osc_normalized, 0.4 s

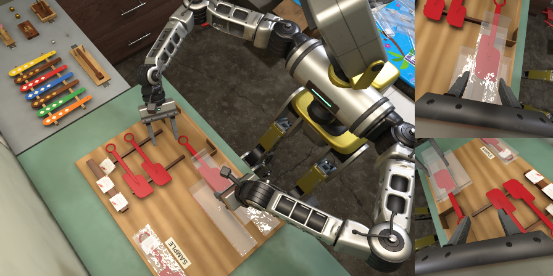R 491 -240 110, 19 61 -77, 95 -31 -1, 61. L 431 4 89, 2 -50 -87, -100 -4 0, 62. Base. Camera 713 214 1065, -31 -35 -88, -80 60 4

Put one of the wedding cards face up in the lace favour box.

[0.364, -0.169, -0.091, -0.142, 0.081, -0.650, -0.11, 0.000, 0.000, 0.000, 0.000, 0.000, 0.000, -0.05, 0.000, 0.000, 0.000]
